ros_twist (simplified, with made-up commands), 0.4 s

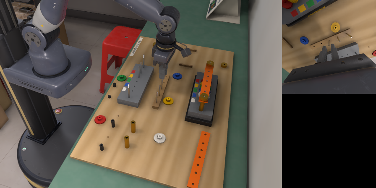R 554 64 906, -1 0 -100, 0 -100 0, 16. Base. Camera 773 -647 1521, -29 66 -70, 92 40 0

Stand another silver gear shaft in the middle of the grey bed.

twist: {linear: {x: -0.001, y: 0.001, z: -0.021}, angular: {x: 0.00, y: 0.00, z: 0.00}}
gripper: {position: 0.016}
cmd_vel: {linear: {x: 0.000, y: 0.000}, angular: {z: 0.000}}
